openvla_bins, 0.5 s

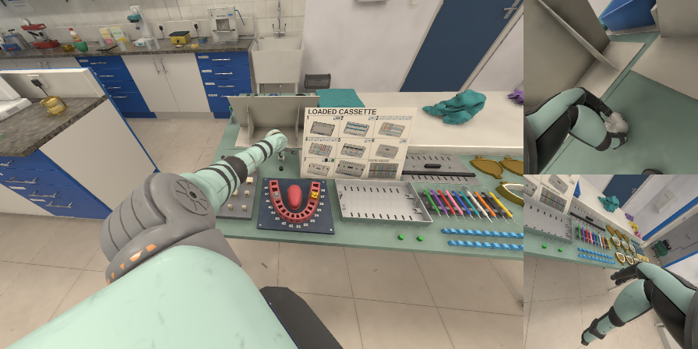R 482 247 266, 5 68 73, 78 -49 39, 81, tips 13 -10 103, 18 89 104, 3 90 105. L 99 -85 936, 6 67 74, -19 73 -65, 15, tips 13 -19 104, 13 -57 105, 5 -37 61. Base. Head 52 45. Camera 1429, -5 -67 -74

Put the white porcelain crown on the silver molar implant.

128 128 128 128 128 128 255 128 128 128 128 128 128 128 128 128 126 113 112 128 129 129 0 128 127 128 128 129 128 128 128 125 128 128 128 128 128
